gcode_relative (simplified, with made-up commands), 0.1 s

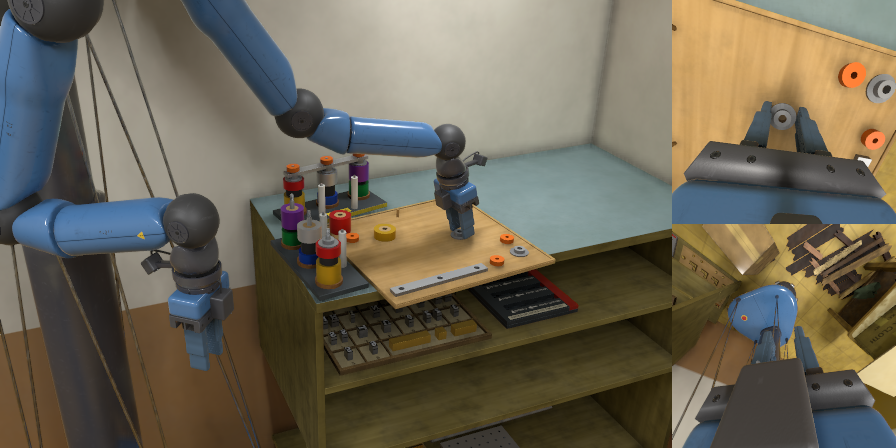R 239 -239 124, 0 0 -100, -15 -99 0, 30. L 588 431 27, 19 16 -97, 65 -76 0, 35. Base. Camera 623 -1094 808, -19 87 -46, 98 20 -1

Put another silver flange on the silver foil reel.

T2 G91 G1 X-0.3 Y-0.1 Z-0.2 A0.0 B0.0 C0.0 S17.2
